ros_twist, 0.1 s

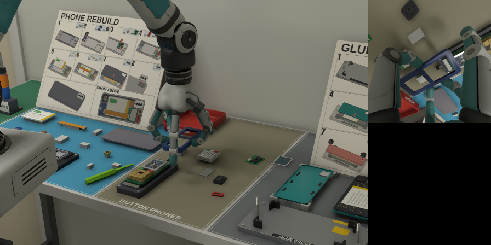R 497 -221 60, -1 0 -100, 14 99 0, 50, tips 0 -35 136, 90 -29 145, 18 27 134, -18 26 134, -90 -29 145. Base. Camera -682 -700 644, 86 34 -39, 35 -93 -4

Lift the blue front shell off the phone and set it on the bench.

twist: {linear: {x: 0.215, y: -0.115, z: 0.000}, angular: {x: -0.01, y: 0.00, z: 0.20}}
gripper: {position: 0.047}
thumb: {thumb_x: 0.000, thumb_y: 0.000, thumb_z: 0.000}
index: {index_x: 0.013, index_y: -0.005, index_z: -0.009}
middle: {middle_x: -0.003, middle_y: 0.009, middle_z: 0.004}
ring: {ring_x: 0.006, ring_y: 0.016, ring_z: 0.010}
little: {little_x: -0.016, little_y: -0.004, little_z: -0.014}
cmd_vel: {linear: {x: 0.000, y: 0.000}, angular: {z: 0.00}}
